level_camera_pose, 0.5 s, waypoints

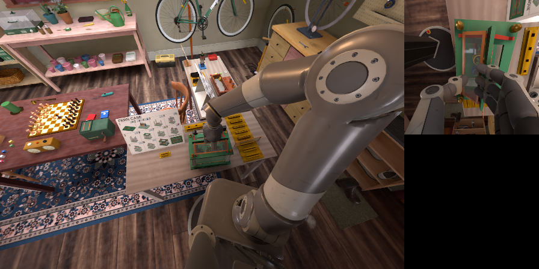R 54 685 364, 1 100 0, -13 0 99, 15, tips 0 -20 176, 30 18 178, 0 18 178, -30 18 178. Base. Head 16 58. Camera 946, 0 85 52, 100 0 0
R514671341501600500487500599015t500500500i500500500m500500500r500500500 B500500500 E500500

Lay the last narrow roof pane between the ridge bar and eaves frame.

R514670341501600500487500599015m500499500 E499500
